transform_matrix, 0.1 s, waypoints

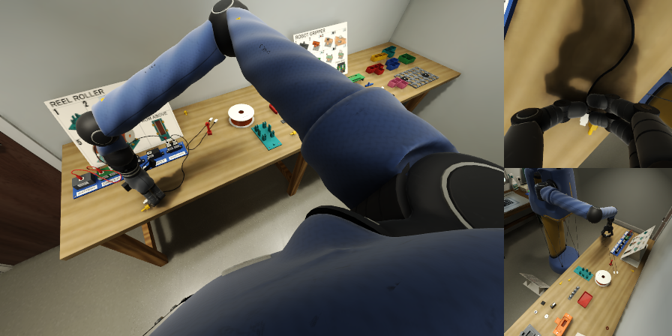R 618 142 862, -3 6 -100, -87 -49 0, 0, tips 0 -13 158, 15 7 159, -15 12 160. Base. Camera 121 -39 1559, 50 -29 -82, -50 -87 0
matrix: 0.488 -0.872 -0.031 0.618 -0.870 -0.489 0.061 0.142 -0.069 -0.003 -0.998 0.862; gripper: 0.000; thumb: 0.000 -0.013 0.158; index: 0.015 0.007 0.159; middle: -0.015 0.012 0.160
base: 0.000 0.000 0.000

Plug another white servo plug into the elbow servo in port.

matrix: 0.488 -0.873 -0.019 0.618 -0.871 -0.488 0.052 0.142 -0.054 -0.009 -0.998 0.876; thumb: 0.000 -0.011 0.157; index: 0.015 0.007 0.158; middle: -0.015 0.009 0.158
